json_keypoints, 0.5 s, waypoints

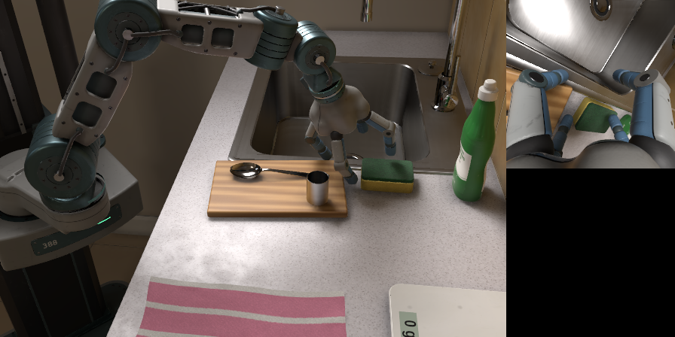R 431 532 943, 9 41 -91, 82 49 30, 108, tips 0 -63 158, 63 0 158, 0 64 158, -63 0 158. Camera 1053 -148 1549, -67 47 -58, 59 80 -4
{"arm": {"points": [421.0, 482.2, 1051.8, 379.0, 500.7, 923.9, 483.7, 562.9, 962.2], "thumb": [0.0, -63.1, 157.5], "index": [63.4, 0.0, 157.6], "middle": [0.0, 63.5, 157.9], "ring": [-63.2, 0.0, 157.6]}}

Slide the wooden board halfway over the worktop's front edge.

{"arm": {"points": [440.6, 453.3, 1047.6, 401.0, 478.2, 919.9, 513.8, 524.9, 958.2], "thumb": [0.0, -63.3, 157.5], "index": [63.7, 0.0, 157.6], "middle": [0.0, 63.9, 157.9], "ring": [-63.5, 0.0, 157.6]}}
